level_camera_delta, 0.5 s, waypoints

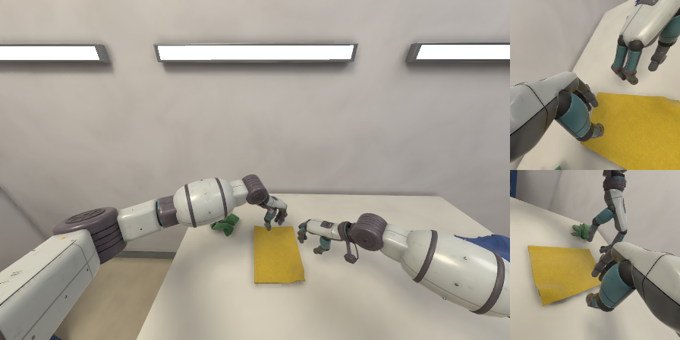R 223 608 450, -11 98 15, -68 -19 71, 42, tips 21 27 153, 30 89 154, 6 89 154. L 86 591 542, -4 100 -4, -77 -6 -64, 42, tips 21 -27 153, 30 -89 154, 6 -90 154. Base. Head 0 30. Camera 1525, 0 50 87, 100 0 0

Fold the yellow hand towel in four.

R451540549481556499500t500500500i500499500m500500500 L441556459505435490501t500499500i500500500m500501500 B500500500 E500501
